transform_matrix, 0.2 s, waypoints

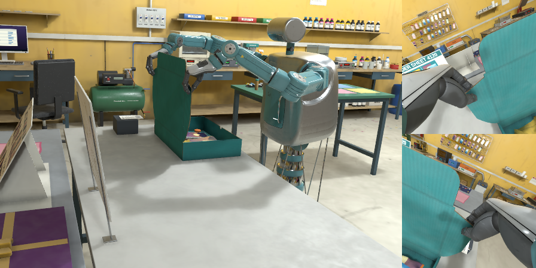R 703 -240 309, 13 34 -93, 99 -2 13, 0, tips 15 40 124, 21 53 125, 5 53 125. L 678 263 310, 16 -33 -93, -98 -12 -13, 0, tips 15 -38 124, 21 -51 125, 3 -51 126. Base. Camera 1158 1754 568, -33 -91 -27, -94 33 5
right matrix: -0.023 0.992 0.125 0.703 0.940 -0.022 0.342 -0.240 0.342 0.125 -0.931 0.309; gripper: 0.000; thumb: 0.015 0.040 0.124; index: 0.021 0.053 0.125; middle: 0.005 0.053 0.125
left matrix: 0.070 -0.984 0.163 0.678 -0.935 -0.122 -0.332 0.263 0.347 -0.129 -0.929 0.310; gripper: 0.000; thumb: 0.015 -0.038 0.124; index: 0.021 -0.051 0.125; middle: 0.003 -0.051 0.126
base: 0.000 0.000 0.000

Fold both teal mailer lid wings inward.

right matrix: 0.055 0.989 0.141 0.699 0.937 -0.100 0.334 -0.240 0.344 0.113 -0.932 0.309; thumb: 0.016 0.050 0.120; index: 0.020 0.047 0.123; middle: 0.005 0.048 0.122
left matrix: 0.148 -0.973 0.177 0.673 -0.928 -0.198 -0.316 0.263 0.342 -0.118 -0.932 0.310; thumb: 0.016 -0.050 0.120; index: 0.020 -0.043 0.122; middle: 0.004 -0.047 0.123
